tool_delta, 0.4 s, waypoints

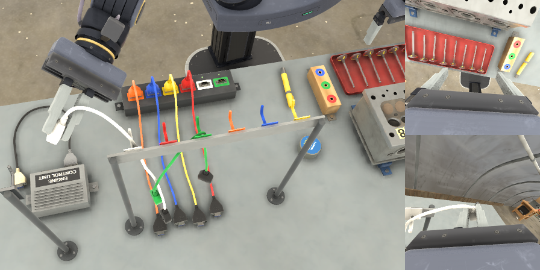R -181 543 290, -33 23 -92, -80 -58 15, 15. L 514 780 715, 0 100 0, -94 0 -35, 110. Camera 953, 5 88 47, 100 -5 0

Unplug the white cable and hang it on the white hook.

R429491477505481507485 L500499500500500500500
